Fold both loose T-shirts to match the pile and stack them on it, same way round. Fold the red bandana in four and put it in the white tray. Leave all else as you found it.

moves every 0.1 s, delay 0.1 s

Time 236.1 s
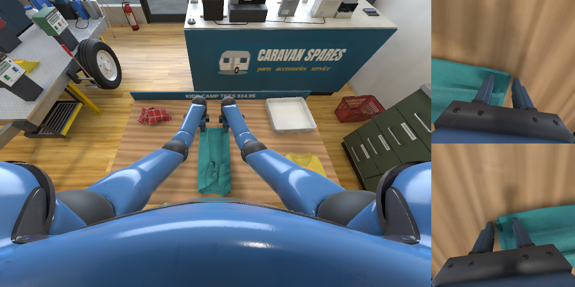C562 R517698386501600500501500400040e537625310 L479698388500600500500500600039e460625311 E500562

R500501500 L500501500
R500502500 L500502500
R500502500 L500502499
R500502500
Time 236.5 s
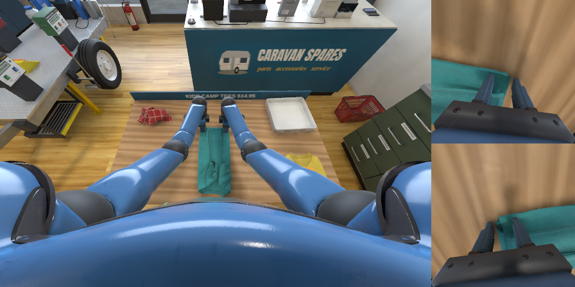C562 R517698386501600500501500400040e537625310 L479698388500600500500500600039e460625311 E500562

L500501500
R500501499 L500501500
L500501500
R500502500 L500502500
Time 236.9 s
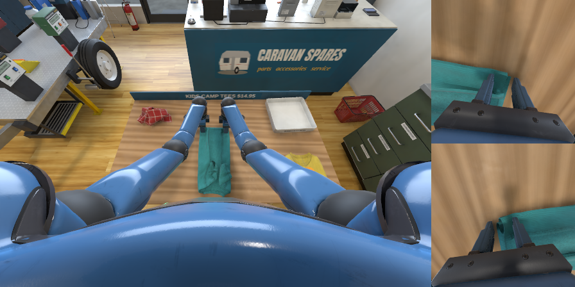C562 R517699386501600500501500400040e537625310 L479699388500600500500500600039e460625312 E500562

R500502500
hold
R500502500
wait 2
R500501500500500500493 L500501500501500500494
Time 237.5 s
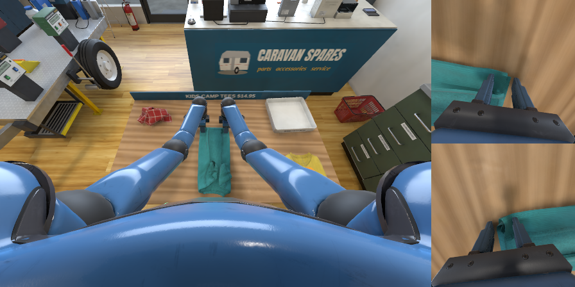C562 R517699386501600500501500400040e537625311 L479699388500600500500500600039e460625312 E500562

R500501499 L500501499
R500501497500500500486 L500501497500500500487
R500501497 L500501497
R500502497501500500492 L500501497500500500492
